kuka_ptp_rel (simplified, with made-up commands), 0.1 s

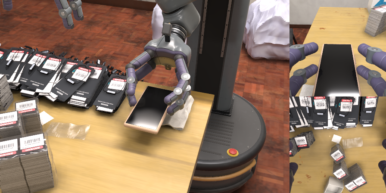R joints 109 51 -97 89 102 -98 -51, 694 -300 260, 0 0 -100, 0 100 0, 151, tips 22 -87 176, 22 87 176, -22 87 176, -22 -87 176. L joints 104 15 -121 107 -156 75 27, 683 -45 84, 92 -2 -38, -2 -100 0, 68, tips 22 44 176, 22 -43 176, -22 -46 176, -22 46 176. Torso joints 521. Camera 1292 136 547, -77 -25 -58, -31 95 0

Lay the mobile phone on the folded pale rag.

R: PTP_REL {A1 -0.02, A2 -0.02, A3 -0.01, A4 -0.06, A5 0.00, A6 0.01, A7 -0.05}
L: PTP_REL {A1 -0.17, A2 0.51, A3 -0.57, A4 2.52, A5 -0.82, A6 1.83, A7 1.23}
L: GRIP(68.4)
L: SET_middle({middle_x 0.0, middle_y 1.0, middle_z 0.0})
